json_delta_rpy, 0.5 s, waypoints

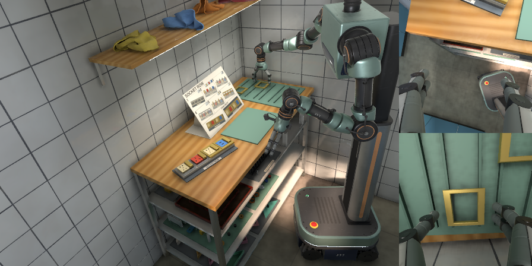R 402 -652 54, -1 1 -100, 85 -53 -1, 97, tips 0 -58 146, 12 57 147, -12 57 147. L 385 247 168, 29 0 -96, -35 -93 -11, 126, tips 0 75 145, 12 -74 147, -12 -74 147. Base. Camera 462 1349 1011, 19 -81 -56, -98 -12 -15

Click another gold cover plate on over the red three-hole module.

{"right": {"position": {"x": -0.8, "y": 0.1, "z": -26.1}, "rotation": {"roll": -0.3, "pitch": -0.7, "yaw": -2.9}, "thumb": {"thumb_x": 0.0, "thumb_y": 0.1, "thumb_z": 0.1}, "index": {"index_x": 0.0, "index_y": 0.2, "index_z": -0.1}, "middle": {"middle_x": 0.0, "middle_y": 0.2, "middle_z": -0.1}}, "left": {"position": {"x": -0.5, "y": -0.1, "z": 0.1}}, "base": {"forward": 0.1, "left": 0.1, "turn_left": 0.0}}
